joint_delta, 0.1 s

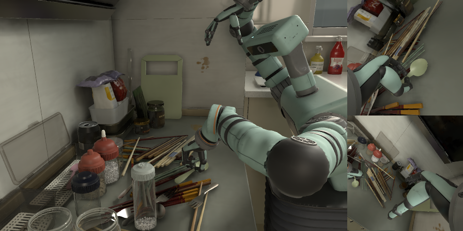R joints 164 48 -63 91 -138 152 -160, 405 -9 361, 0 0 -100, 100 0 0, 81, tips 13 -10 103, 18 89 104, 3 90 105. L joints 95 93 -60 141 94 -69 66, 484 175 9, 0 0 -100, -84 54 0, 0, tips 14 -29 90, 16 -45 92, 6 -37 57. Torso joints 57. Camera 422 949 417, 14 -95 -29, -99 -14 -2

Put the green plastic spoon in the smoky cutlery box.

L532504513486556475493501t501498499i500502499m500500499
